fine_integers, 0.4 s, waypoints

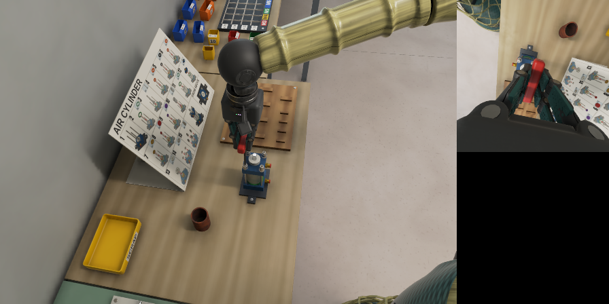R 659 -146 255, 0 1 -100, 96 28 0, 17. Base. Camera 403 276 921, 33 -46 -83, -86 -51 -7
65882,-14630,25535,-18843,-25055,-83,1680,0,0,0

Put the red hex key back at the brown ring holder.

66232,-15248,29363,-18512,-25313,-30,0,14,9,1
